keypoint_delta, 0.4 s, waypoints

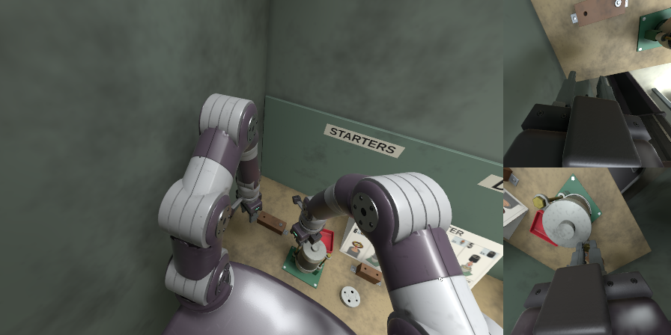R 175 704 277, 0 100 0, -87 0 -49, 12. L -10 706 378, 0 100 -1, 58 0 -81, 42. Base. Camera 927, 0 75 66, 100 0 0

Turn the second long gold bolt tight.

R500500500508499506490499495 L500500500 B500500500
